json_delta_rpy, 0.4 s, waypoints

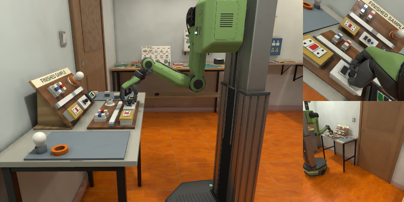R 440 -141 867, -1 4 -100, 100 -2 -1, 21, tips 14 29 124, 25 65 126, 6 66 125, -10 44 55. Base. Camera 477 980 1200, -13 -95 -28, -99 14 -1

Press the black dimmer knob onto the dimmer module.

{"arm": {"position": {"x": 0.0, "y": -0.2, "z": 12.1}, "rotation": {"roll": 0.0, "pitch": 0.0, "yaw": 0.2}, "grip": 0.32, "thumb": {"thumb_x": 0.5, "thumb_y": -4.9, "thumb_z": 0.0}, "index": {"index_x": -0.8, "index_y": 4.1, "index_z": -0.5}, "middle": {"middle_x": 1.0, "middle_y": 4.2, "middle_z": 0.2}, "ring": {"ring_x": 0.1, "ring_y": -3.2, "ring_z": 9.6}}}
